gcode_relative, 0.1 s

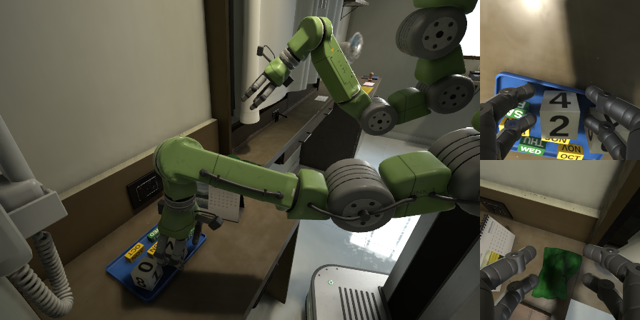R 528 -192 284, 67 0 -74, 0 -100 0, 50, tips 19 -33 146, 18 33 146, -18 33 146, -18 -33 147. L 622 227 45, 13 -1 -99, 9 100 0, 55, tips 18 35 147, 18 -35 147, -18 -35 147, -18 35 147. Camera 413 555 505, 17 -84 -51, -98 -20 0

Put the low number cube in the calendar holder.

T1 G91 G1 X0.0 Y0.0 Z0.0 A0.0 B0.0 C0.0 S50.3
T2 G91 G1 X0.0 Y0.0 Z-2.8 A0.0 B0.0 C0.0 S55.2
